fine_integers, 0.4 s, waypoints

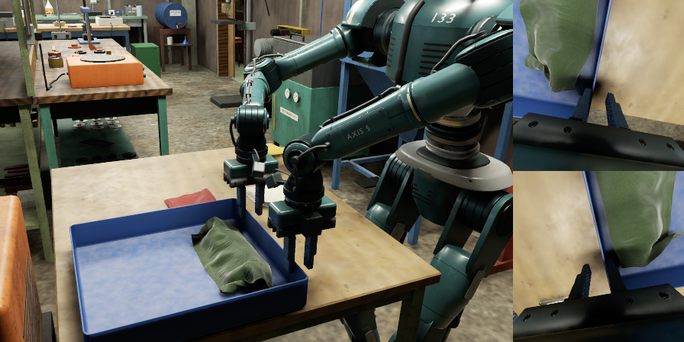R 475 -77 51, 0 -1 -100, 100 -6 0, 29. L 489 151 52, 1 1 -100, -100 8 -1, 28. Base. Camera 891 757 518, -43 -83 -37, -89 45 2
47470,-7725,5103,22804,21525,-133,2882,48867,15112,5168,-21181,23054,-27,2780,0,0,0

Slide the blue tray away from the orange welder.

43808,-7482,5102,22828,21555,-172,2829,45234,15437,5167,-21180,23090,27,2725,4,-3,1
